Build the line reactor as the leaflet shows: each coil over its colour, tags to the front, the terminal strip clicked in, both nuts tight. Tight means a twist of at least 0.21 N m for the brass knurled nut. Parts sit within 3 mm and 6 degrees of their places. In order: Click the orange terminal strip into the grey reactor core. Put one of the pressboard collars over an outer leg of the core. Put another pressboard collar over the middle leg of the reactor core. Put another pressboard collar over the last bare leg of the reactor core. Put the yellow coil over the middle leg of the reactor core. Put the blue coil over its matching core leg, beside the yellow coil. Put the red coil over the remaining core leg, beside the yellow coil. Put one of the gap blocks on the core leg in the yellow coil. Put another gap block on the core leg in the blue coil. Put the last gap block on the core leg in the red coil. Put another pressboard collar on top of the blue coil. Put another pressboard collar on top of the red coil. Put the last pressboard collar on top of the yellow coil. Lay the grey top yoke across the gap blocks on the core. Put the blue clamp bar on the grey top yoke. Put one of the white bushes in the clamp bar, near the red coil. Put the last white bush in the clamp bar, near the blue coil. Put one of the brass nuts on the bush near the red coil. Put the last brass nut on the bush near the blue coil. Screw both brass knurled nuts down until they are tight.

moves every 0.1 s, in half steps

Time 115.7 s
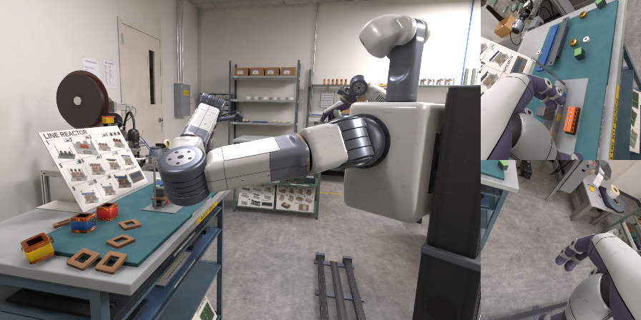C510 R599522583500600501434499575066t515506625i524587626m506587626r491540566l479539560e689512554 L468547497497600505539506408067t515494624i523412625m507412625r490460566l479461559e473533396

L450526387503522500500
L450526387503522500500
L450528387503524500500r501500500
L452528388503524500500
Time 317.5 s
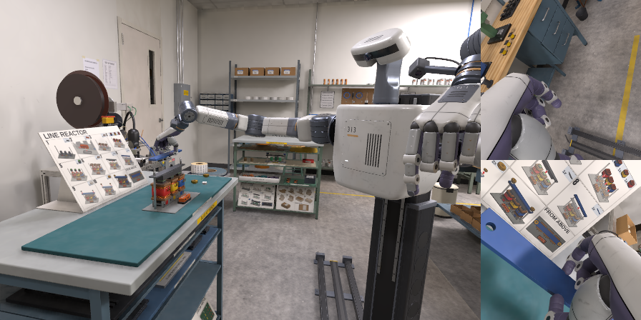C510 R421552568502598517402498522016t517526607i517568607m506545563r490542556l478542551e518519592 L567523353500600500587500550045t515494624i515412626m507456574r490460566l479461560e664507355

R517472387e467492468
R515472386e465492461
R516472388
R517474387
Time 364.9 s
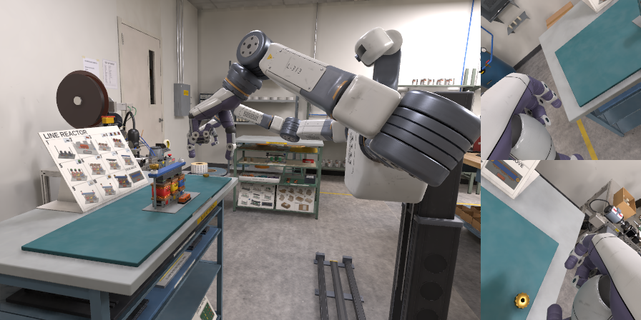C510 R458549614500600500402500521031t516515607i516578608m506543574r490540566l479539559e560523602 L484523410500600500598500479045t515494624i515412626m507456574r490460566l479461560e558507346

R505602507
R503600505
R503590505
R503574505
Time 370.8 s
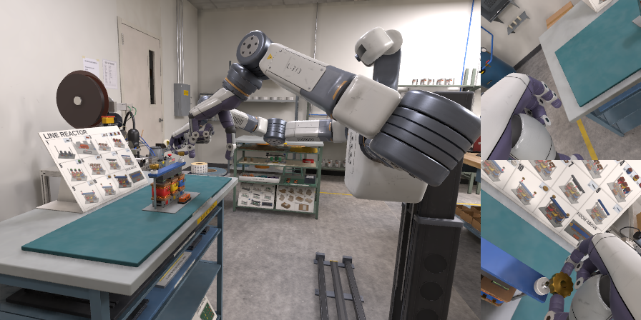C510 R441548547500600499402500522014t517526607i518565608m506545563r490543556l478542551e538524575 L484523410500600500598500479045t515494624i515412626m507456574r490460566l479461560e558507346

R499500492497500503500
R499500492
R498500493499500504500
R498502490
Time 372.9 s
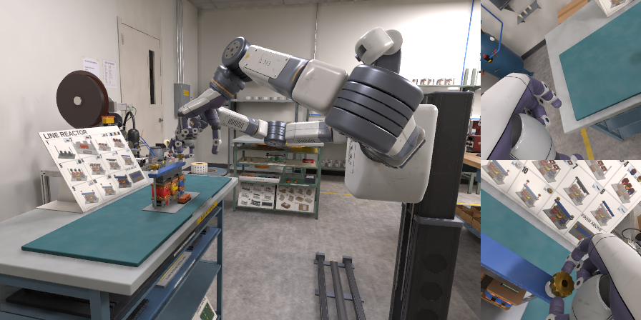C510 R441550544498600498402498521019t516522607i517568608m506545563r490543556l478542551e538526575 L474523426500600500600500495045t515494624i515412626m507456574r490460566l479461560e542497357

R500458500500464500500t499493500m500500506r500497504l500499503 L437518599500472500500
R501462498501442498500i499507499m500500506r500499505l501498506 L438518597500472503500
R501466498501426498500t501500499i500501500m500500506r500499503l501499504 L438518597500472503500
R501468498501422498500l500500503 L435518598500472503500
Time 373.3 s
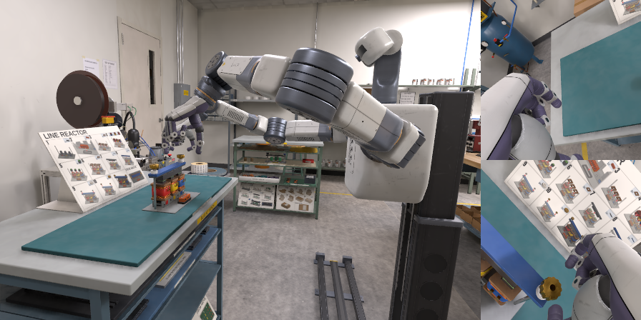C510 R441543544499600499401499489031t515515607i516579607m506544571r490541561l479539557e538523575 L461526444500600500599500513045t515494624i515412626m507456574r490460566l479461560e526489375

R501468496501424498500i500499500m500500503r500500502l500500502 L437518596500474500500e436480615
R503470497503430500500r500500502 L437518596500474500500e444484621
R503484497503442500500m500500501r500500502 L438518597500472500500e451490628
R503500497502456501500r500500502l501500501 L438518597500472503500e457500633
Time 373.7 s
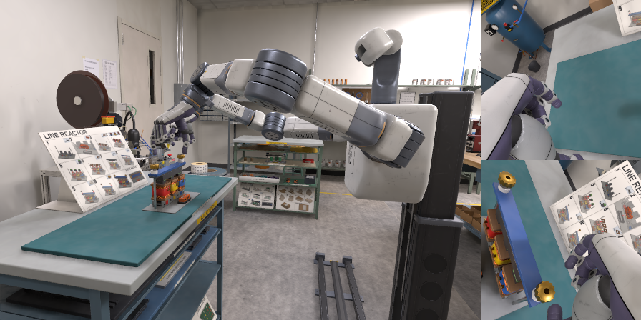C510 R441537544500600500416500446031t516515607i516578607m506544574r490540564l478539559e535518571 L449530462501600500595499531045t515494624i515412626m507456574r490460566l479461560e515486398

R501506498500474500500r500500502 L438520597500472503500e465508640
L438520597500474503500
R499500502500498500500r500500501 L439522593500474500500
L443524589500476500500
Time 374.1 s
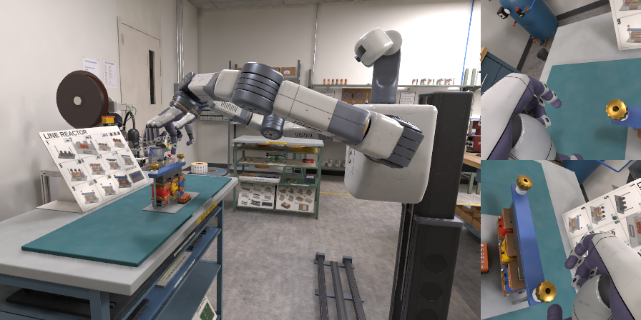C510 R441538544500600500423500436031t516515607i516578607m506544574r490540566l479539560e534517569 L437533481500600500588500547045t515494624i515412626m507456574r490460566l479461560e509489425

L454526571500478500500
L466526550500484503500
L482518527
L492508509500496503500
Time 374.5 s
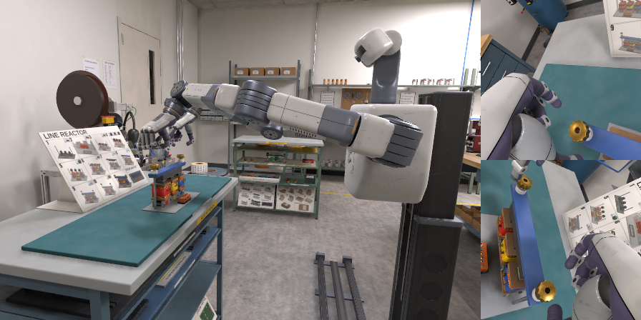C510 R441538544500600500423500436031t516515607i516578607m506544574r490540566l479539560e534517569 L430538492500600500582500557045t515494624i515412626m507456574r490460566l479461560e510496447

L498500499
R501500498
hold
hold
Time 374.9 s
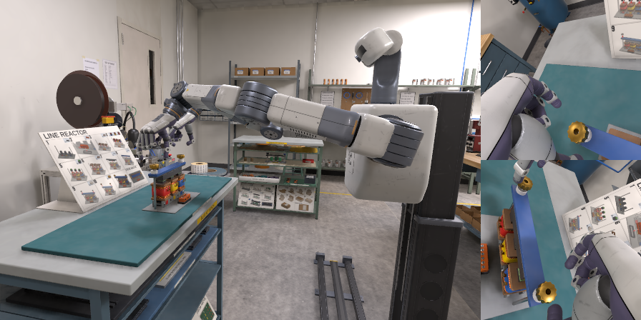C510 R441538543500600500423500436031t516515607i516578607m506544574r490540566l479539560e534517569 L430538492500600500582500558045t515494624i515412626m507456574r490460566l479461560e510496447

Li501499500
Lt500504501i502495501m499500512
Lt500511501i505488500m498486535
Lt500515499i506486499m499463546
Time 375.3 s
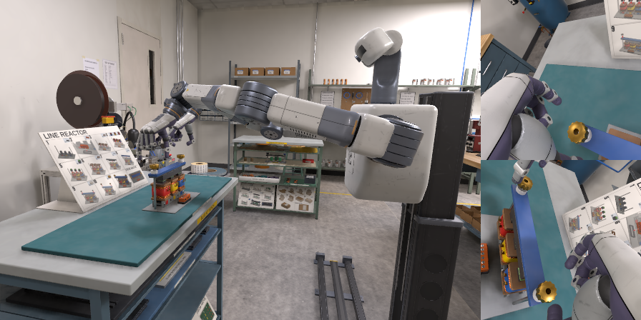C510 R441538544500600500423500436031t516515607i516578607m506544574r490540566l479539560e534517569 L430538492500600500582500558054t515500625i517406626m505455591r490460566l479461560e510496447

Lt500513497i506489498m501443534
Lt500507498m502455514
Lm501474501
hold
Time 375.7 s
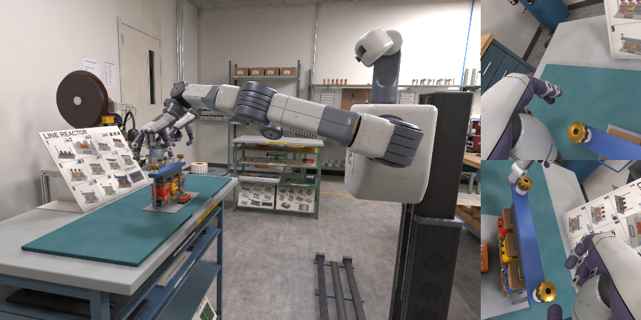C510 R441538544500600500423500436031t516515607i516578607m506544574r490540566l479539560e534517569 L430538492500600500582500558096t515512623i523397625m506397626r490460566l479461560e510496447

Li501497499m500496500
Rt500500501i500501502
Rt502497507i500506509m499500510
Rt504488514i502516516m498511532
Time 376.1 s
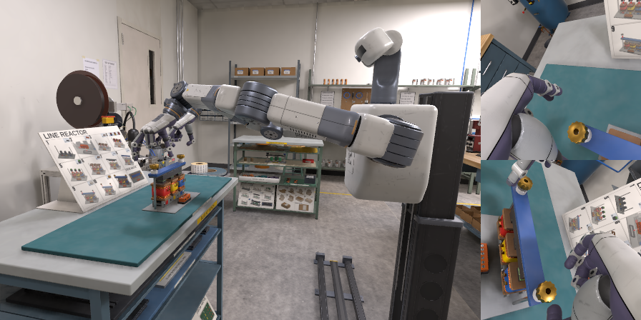C510 R441538544500600500423500436033t516514610i516581611m506543577r490540566l479539560e534517569 L430538492500600500582500558096t515512623i524395625m506393625r490460566l479461560e510496447

Rt499479514i504522513m499540546
Rt497478508i505515507m500553538
Rt498486502i506505502m502544516
Rt499494500i504503500m502525502
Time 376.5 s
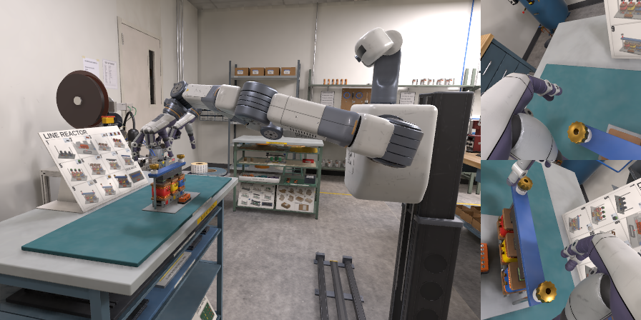C510 R441538544500600500423500436094t515490624i521603625m505594626r490540566l479539560e534517569 L430538492500600500582500558096t515512623i524395624m506393625r490460566l479461560e510496447

Rt500498499m501512499
hold
Rt500499500
hold
hold
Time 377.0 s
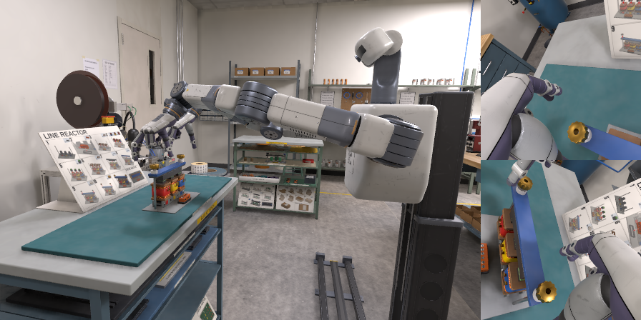C510 R441538544500600500423500436096t515487623i523605625m506606625r490540566l479539560e534517569 L430538492500600500582500558096t515512623i524395624m506393625r490460566l479461560e510496447

hold
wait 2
R500506500t500515502i500489501m500490500 L502506501t500485501i500511501m500511500
R499512502t500516502i500488501m500488500 L502512501t500483502i500512501m500512500
R500518503t500513501i500489500m500489500 L503518503t500486501i500512500m500511500
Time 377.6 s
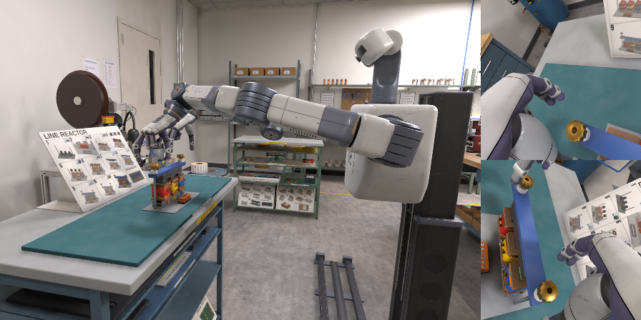C510 R441540544500600500423500436078t515502625i523593626m506596625r490540566l479539560e534518569 L430540492500600500582500558077t515498625i524406626m506404625r490460566l479461560e510497447

R500522503501500498500t500509500i501491500m500488500 L502520504t500488500i500510500m500512500
R500524500t500509500i501490500m500488500 L502522504t500489500i500511500m500512500
R500524500t500510500i500490500m500488500 L502524501t500489500i500511500m500512500
R500518500t500509500i500490500m500490500 L500520500t500497500i500510500m500511500
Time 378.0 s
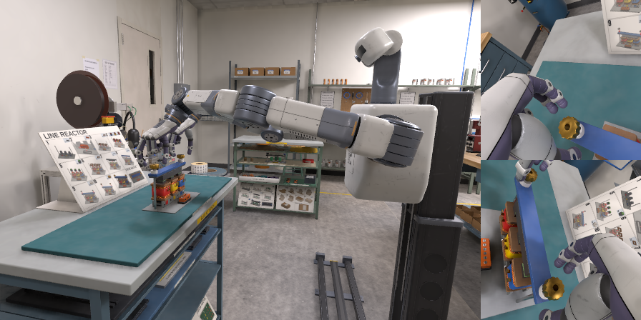C510 R441544544500600501423501436053t515513625i524581626m506581626r490540566l479539560e535520569 L430544492500600500582500558050t515485625i524420626m506419626r490460566l479461560e509499446

R500514500i500496500m500495500 L500516500t500498500i500505500m500505500
R500510500t500501500i500496500m500497500 Lt500502500i500501500m500501500
Rt500499499 L500506500500502500500t500493499i500504499m500504499r500500499l500500499
Rt500504499i500495499m500496499r500500499l500500499 Lt500497500i500501500m500502500r500500501l499500500
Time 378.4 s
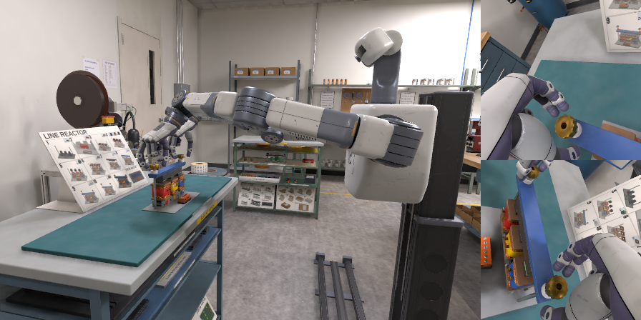C510 R441546544500600501423501436045t515516625i524576626m506576626r490540566l479539560e535521570 L430546492500600500582500557042t515482624i524425625m506424625r490460565l479461559e509500446

Rt500502500i500500499m500499500r500500501l500499500 Lt501493499i500504499m500504499r500500499l500500499
Ri500501500l500500501 Lt500501500i500499500m500499500r500500501l500500501
Rr500500501l500500501 Lt500502500
hold
R500502500t500512500i500488500m500488500 Lt500488500i500511500m500511500
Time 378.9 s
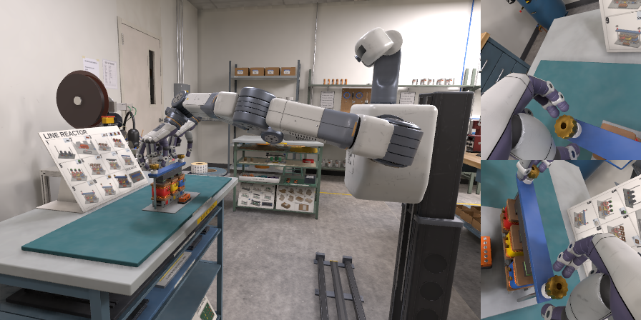C510 R441546544500600501423501436042t515518625i524575626m506575626r490540567l479539560e535521570 L430546492500600500582500557041t515481624i524425625m506425625r490460566l478461560e509500446

R500502500499500502500t500513500 L502498501t500488500
R499502502499504502500t500509500m500492500 L502498501501502498500t500489500i500511500m500512500
R500502503499508502500t500507498i499498499m500497498r500500498l500500499 L502500501501508498500t501494498i499503499m500502499r500500499l500500499
R502500501500530500500t502521492i498492497m499491495r500500497l501500497e511506523 L502500501500530500500t502480493i498509497m500508496r500500497l501500497e493486459
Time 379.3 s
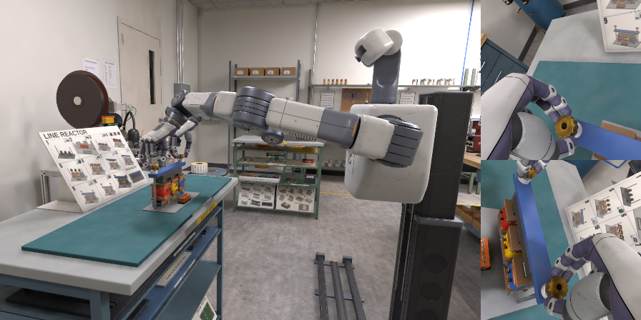C510 R441546544500600500421500439023t515528625i524566625m507567626r490540565l479539559e535522571 L430546492500600501584499554023t515472624i524433626m506434625r490460566l478461559e508500445

R502502501500564500500t503533485i498486494m499484492r500500497 L502500501498566499500t504467485i497516493m499514492
R500500500500594500500t502524490i499489496m499487494r500500497l501501497 L500500500500594500500t504467485i498518494m499515493r500500497l501499497
R500500500500610500500i498488496r500500497l501500497 L500498500501610498500t504465484i498521493m499518492r500500497l501500497e489504389
R498498499500612500500t502526490i498486496m500485494r500500497l500500498 L500498500502610501500m500517493r500500497l500500498
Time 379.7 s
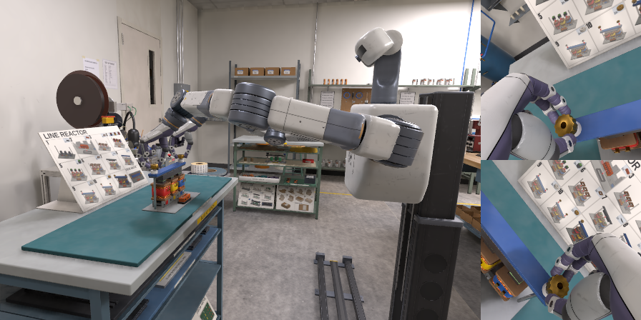C510 R441546543500600500400500495021t516530623i524565625m506567625r490540561l479539555e538524576 L430546492501600499600499496020t516469624i524433625m505435624r491460562l479461555e506498428

R499498502500608500500t502530487i498485495m500484493r500500497l500500498 L500498500500608500500r500500497l500500498
R499498502500606500500t503532486i498484495m499483493r500500497l500500498 L500500500500604500500t503466485m500516493r500500497l500500498
R499498502500604500500l500501498 L499500502500602500500t503468486i497519494l500499498
R499498502502600501500t502529488i497487496m499485494r500501498l500501498 L499500502502598501500t503469487m500515494r499499498l500499498
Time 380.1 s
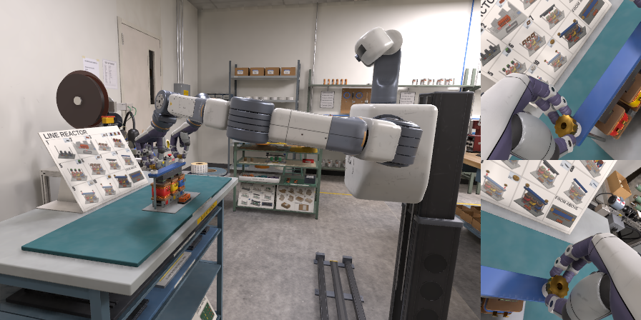C510 R441546543500600499420500560020t516530624i525564625m505566625r490540558l479540553e534521567 L430546492500600499575499434020t515470624i524434625m505435625r491460558l479460553e505505418

R500498503502586501500t503531487i497486495 L500500503502586501500t503470487i497518494m500514494
R502498501500568500500t503531486r500501499l500501499 L502500501500568500500t503471488i497517494m500513494r500499499l500499499
R502498501500540500500m501485494r499501499l500501499 L503500503500542500500t503472489i497516495m500513495r500499499l500499499
Rm501485493 Li498516495m500512495
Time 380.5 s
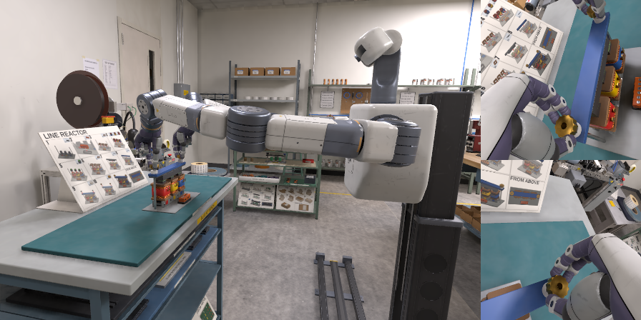C510 R441546543500600500449500586020t515530623i524564625m506566625r490541557l478541551e529517554 L430546492500600500544500410021t515470624i523434625m506435625r490459557l478459551e504510423

R503498503 Lr500499499l500499499
R502498501500500500500r500502499
hold
Lt503473490r499499499
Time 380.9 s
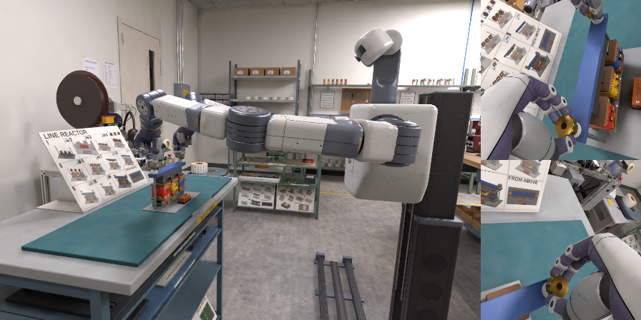C510 R441546543499600500450500586020t515530623i524565625m506566625r490543556l478541551e529517553 L430546492500600500544500410021t515470624i524434625m506435625r490458556l478458551e504510424

Rt501518494i498492497m500491497 Lt501485496i499509498m500507498r500499500
R502498501500496500500t500502500i500499500m500499500r500499500e502492507 L503500503497496500500t500498500i500501500m500501500r500500501e500502500
R502498501500486500500t500498500i500502500m500502500 L502500501497486500500t500501500i500498500m500498500r500501500e502488489
R503498503500470500500t500497500i500504500m500504500 L502500501500470500500t501503500i500496500m500496500
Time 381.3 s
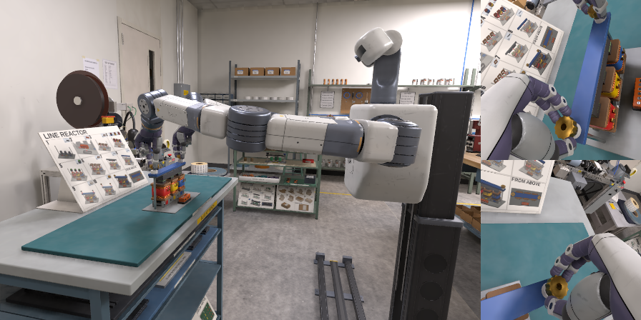C510 R441546543499600500445499583025t515527624i524567625m506568625r490542556l478541551e530517555 L430546492500600500548500412025t514473625i524433625m506433625r490458556l478458551e504510424

R503500503498448499500t500492500i500507500m500507500r500499502l500499501 L503500500500448500500t501508500i500491500m500492500r500501502l500501501
R502502501498426499500t500492500i500507500m500505500r500499504l500499503 L502500501500426500500t501508500i500494500m500492500r500501504l501502505
R502502501498408499500i500504500m500502500 L502500501500408500500t501505500i499498500m500497500l500501503
R500500503500400500500t500499500r500499506l501499506 L500500500500400500500t500501500r500501506l501501505e506448508
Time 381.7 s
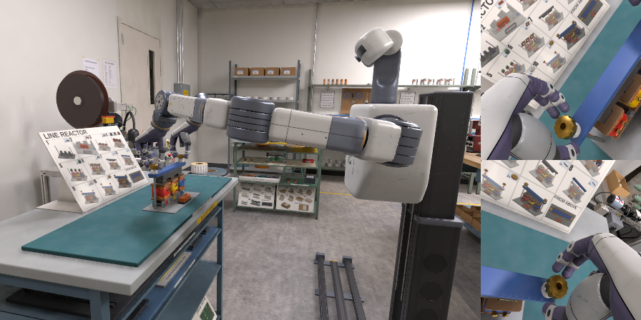C510 R441546544501600500411500546039t515520624i524573625m506574625r490541560l478540554e534521567 L430546492501600500584499446039t515481625i524426626m506426625r490459560l478460554e505505418

R502500501499398502500l501499504 L502500501500398500500l500501504
R502500501497396500500r500499504l501499504 L500498503500396500500t500499500r500500504
R502502501497396500500r500500502l500500502 L500500503500394500500r500500502l500500502
R497500503497396500500r500500502 L499500502500396500500r500500502
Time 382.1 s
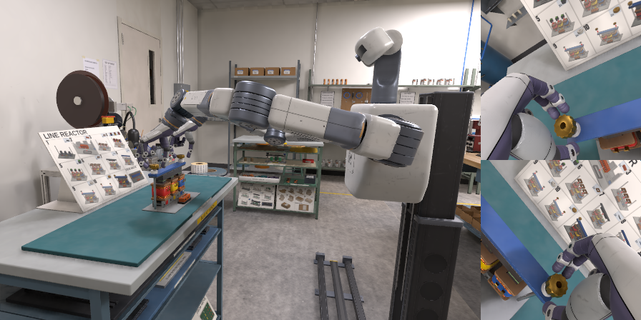C510 R442546544500600500402500480038t515520624i524573625m506574625r490540565l479539559e538524576 L430546492501600501599499512038t515480625i523427626m506427625r490460565l478461559e506498427

R497502500499404502500 L500500500499402502500l501500501
R498500499499420502500 L500500500497420500500
R501500498499444502500 L502500501498444499500
R500498500500470500500 L503500500500472497500
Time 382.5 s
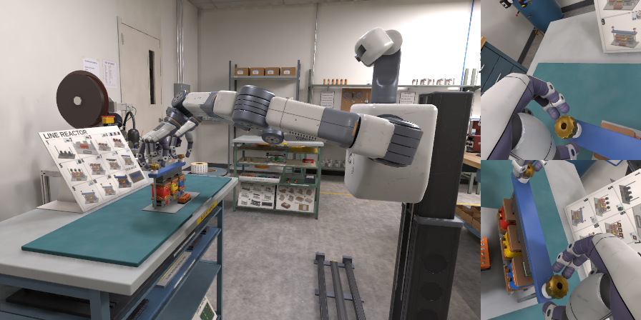C510 R441546544500600499422499437038t515520624i524573625m506574625r490540566l479539559e536522571 L430546493500600500583500556038t515480625i523427626m506427625r490460566l479461559e508499444

R500498500500490500500
L501500498500498500500
hold
hold
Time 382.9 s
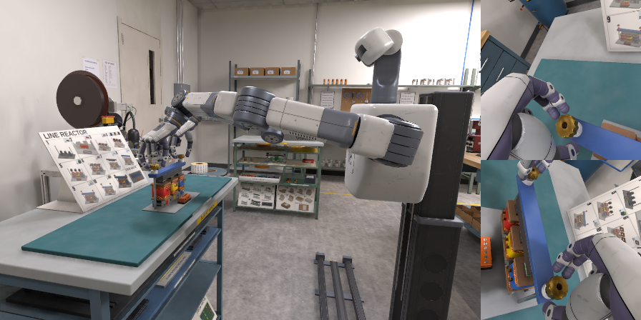C510 R441546544500600499423500436038t515520624i524573625m506574625r490540566l479539559e535522570 L430545492500600500582500558038t515480625i523427626m506427625r490460566l479461559e509499446

hold
hold
Rt500508500i499492500m500491500 L500502500t500490500i500510500m500509500
R500500500501502498500t500511500i499489500m500488500 L497502500500502500500t500495499i500503499m500502499e502494504
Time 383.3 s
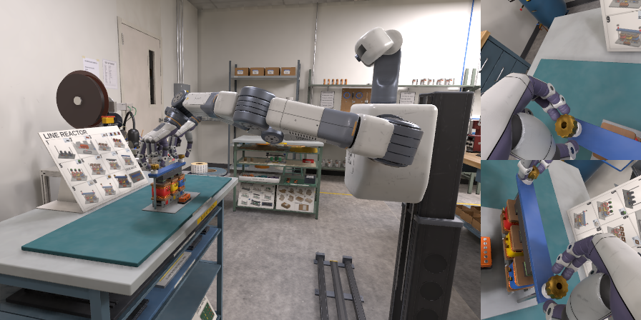C510 R441546544500600500423500436029t515525624i524569625m506569625r490540566l479539559e535522570 L430546492500600500582500558029t515475625i524431626m506431625r490460566l479461559e509499446

R500500500501506498500t500510500i500490500 L499502502500506500500t501482496i499509498m500508498r500499498l500500498
R500500500503516500500t500505498i500500499m500498498r500500499 L500500500500516500500t503473490i498513496m500511495r500500497
R502502501502548501500t502519493i498495497m499493495r500500497l500500498e515512532 L501500498500548500500t503470488i498516495m499514495r500500497l500500497
R502502501500582500500t504532486i497487495m499485492l501500497 L500500497500582500500t502477492i499513496m500511496r500500497
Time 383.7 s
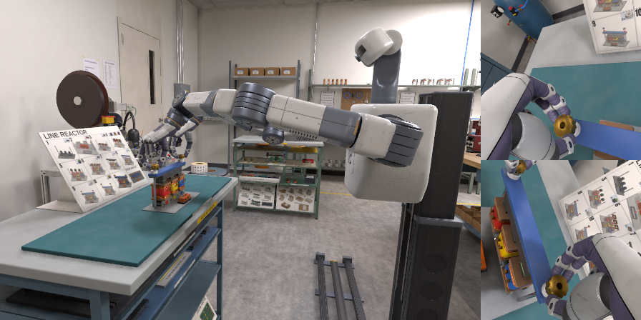C510 R441546544500600501412501453022t516530623i524567624m506567624r490540564l478539558e536523572 L430546493500600500591500540021t516469623i523433625m505434624r490460563l479460557e508498441

R501500498500604500500t504531486i498484495m499484493r500500497 L498500499500604500500t502475491i499515496m500513496r500500497l501499498
R498500499500612500500t503531486i498481494m500482492r500500497l501501498 L498500499500612500500t503472488i498517495m500514495r500500497l501499498
R498500499500612500500r500500497l501500498 L498500499500612500500t503468485i497518494m499515493r500500497l500499498e495522415
R498498499500608500500r500500497l500500498e476476458 L498500499502606501500t503467485m500515493l500500498
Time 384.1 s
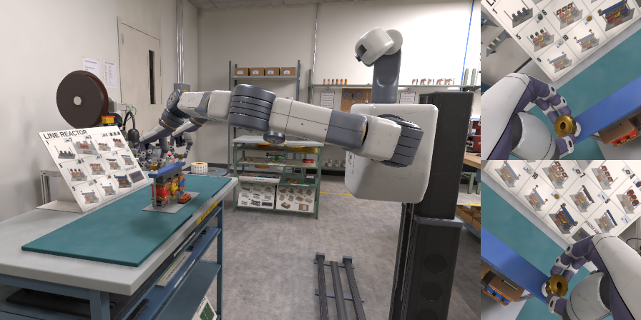C510 R441546544501600500402501522020t515531623i525566624m507566624r490540561l479540555e537523574 L430546492500600499596499470020t516469623i524434625m505435624r490460559l479459554e506499422

R498498499500604500500t503532486m499482493r500500497l500500498 L497500500503602500500r500499497l500500498
R497500500500598500500t504531486i496483494l500500498 L497500500503598500500m500515494l500499498
R499500502500590500500t503524491i497487496m499486495r500501497l500501498 L497500500500592500500
R499500502500578500500t503527489i497486496m499485494l500501498 L499500502500578500500r499499499l500499499
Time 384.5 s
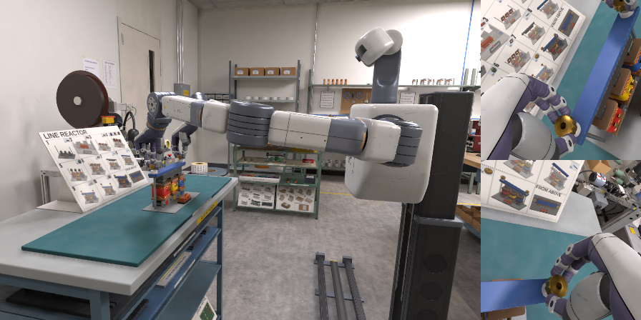C510 R441546543500600499434501575021t516530623i524566625m506566625r491540557l479540552e532519562 L430546492500600499560499420020t516470623i524434625m505435624r490459557l478458552e505507419

R502500501501558498500t503528489 L499500502500558500500
R502500501501532498500t502523492i498488497m500488496r499501499l500501499 L500500503502532501500
Rr499502499 Lr500498499
Rt502526490i498486496m500486495 L500500503500502500500
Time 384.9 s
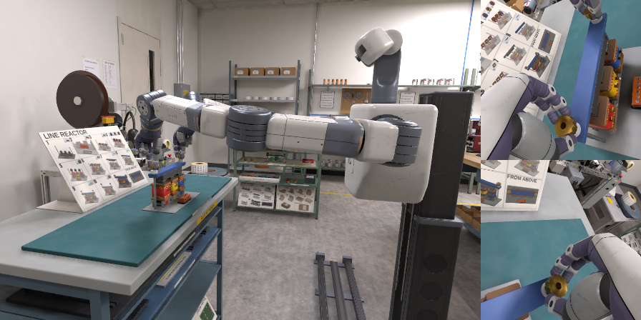C510 R441546543500600500450501587021t516530623i524566625m506566625r490542556l478542551e529516553 L430546492499600500543501410020t516470623i524434625m505435624r490457556l478458551e504510423

Rt502529488i497484495m499485494
Rt502532486i497483494m499484493r500501500
Rt502531487 L500500500500500500500
hold
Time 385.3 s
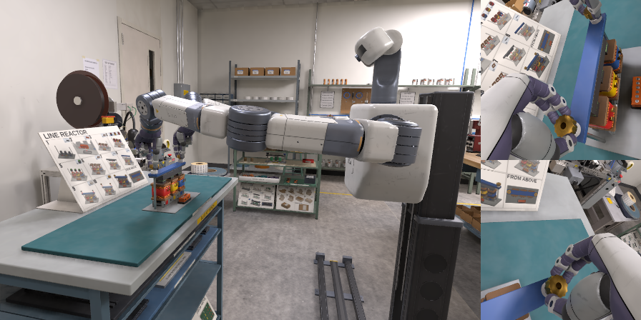C510 R441546543500600500450500587020t516530623i524566625m506565625r490543556l478542551e529516553 L430546492500600501542501409020t516469623i524434625m505435624r490457556l478458551e504510424

hold
L500500503
L502500501500500500500
Lt501468485
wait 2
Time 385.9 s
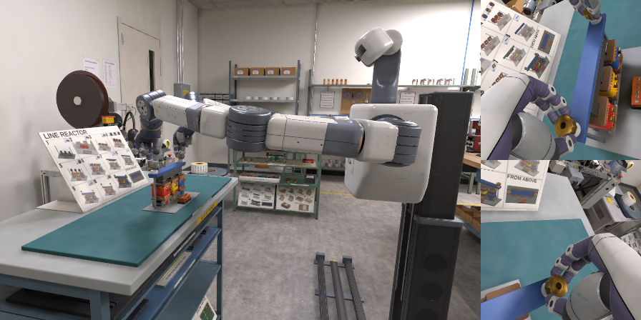C510 R441546543500600500450500587020t516530623i524566625m506565625r490543556l478542551e529516553 L430546492499600501542501409020t516469623i524434625m505435624r490457556l478458551e504510423

hold
R502500501500496500500t500518494i498491497m500491497 L499500502498496499500t500481494i499510497m500508497
R502500501500490500500t500502500i500499500m500499500 L499500502498490499500t500498500i500501500m500501500
R502500501500476500500t500498500i500502500m500502500 L500500503498476499500t500502500i500498500m500498500
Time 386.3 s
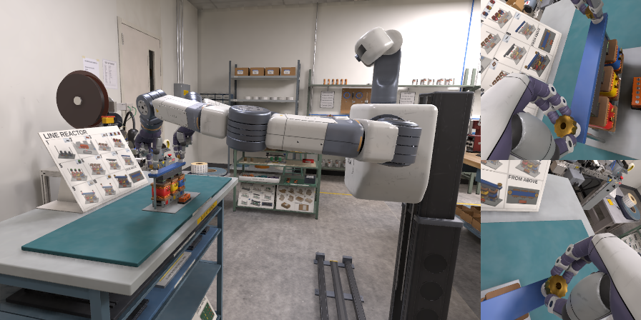C510 R441546543500600500448500586022t516529624i524567625m505566625r490543556l478542551e529516554 L430546492500600500545500411022t515471624i524434625m505435624r490457556l478458551e504510424

R502500501500458500500t500496500i500504500m500504500 L499500502500458500500t500503499i500496500m500496500
R500502500498432499500t499492500i500507500m500507500r500499502l500499501 L499500502499434502500t500507500i500493500m500493500r500501502l500501501
R500502500498412499500t498492500i500507500m500507500r500498504 L502500501499414502500t501508500i500493500r500503503l500502503
R502500501497402500500t499495500i500502500m501503500r500499503l501498505 L505498504500404500500t500506501i500497501m501497501r500502507l501503504e508450494
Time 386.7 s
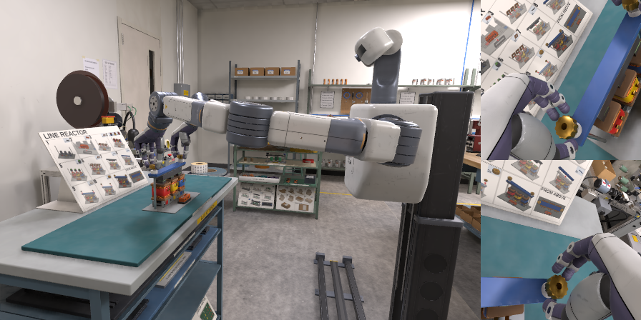C510 R441546543501600500420501560037t516522624i524574625m505573625r490542558l478541552e533520565 L430546492500600499575499434036t515478624i524427625m505428625r490458558l478459552e505506418

R503500503497396500500r500499506l501499504 L503498503502398501500t500502500l501501505
R502500501499394502500e528512556 L500498503502396501500i500501500r500500503
R499500502499394502500r500499505l500500502 L499500502500394500500t500499500r500500502l500500503
R499498502499394502500r500500502 L499500502500394500500r500500502
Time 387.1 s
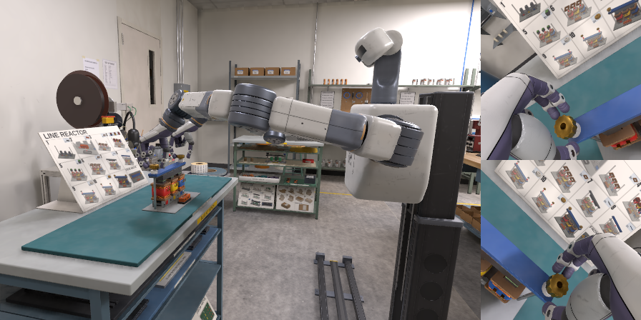C510 R442546544501600501400501496038t515520624i524573625m506573625r490540564l479540556e538523575 L430546492500600500600500495038t515480624i524427625m506427625r490459563l479461558e506499425

R499498502497398500500r500500502l500500502 L500500503500396500500r500500502l500500502
R500500500497412500500 L502500501500412500500r500500502e514502603
R498500499497432500500l500500502 L502502501498432499500
R500500500499460502500 L501500498498460499500
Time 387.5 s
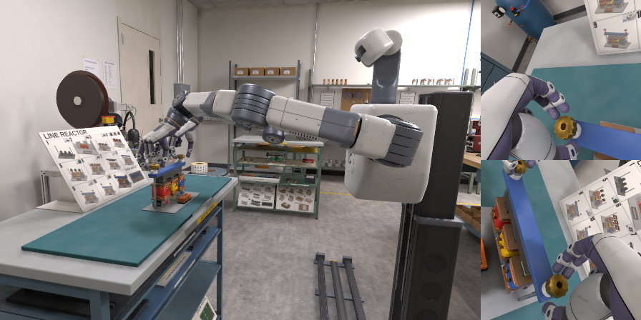C510 R441546544501600500419501442038t515520624i524573625m506573625r490540566l478539558e536522572 L430546492500600500586500551038t515480624i524427625m506427625r490459566l478461560e508499443

R500498497
R501500498
L502502501
hold
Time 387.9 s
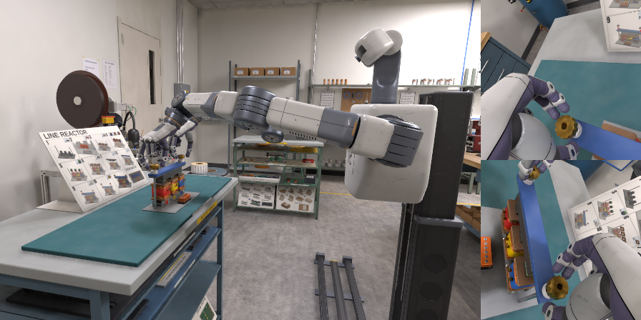C510 R442546544500600500423500436038t515520624i524573625m506573625r490540566l478539559e535521571 L430546492500600500582500557038t515480624i524427625m506427625r490459566l478461560e509499446

hold
hold
R499500502
hold
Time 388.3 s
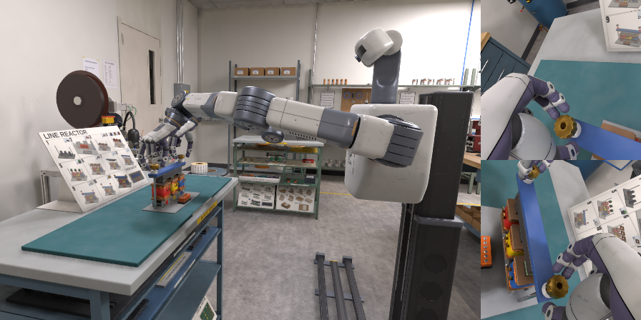C510 R441546544500600500423500436038t515520624i524573625m506573625r490540566l478539559e535521571 L430546492500600499582500557038t515480624i524427625m506427625r490459566l478461560e509499447

hold
hold
Rt500510500i500490500m500489500 Lt500490500i500511500m500511500
R501500498501502498500t500511500i500489500m500488500 L500498500503502500500t500489500i500512500
R501500498501506498500t500510501i500495500m500494500 L500498500503506500500t500491500i500506500m500506500
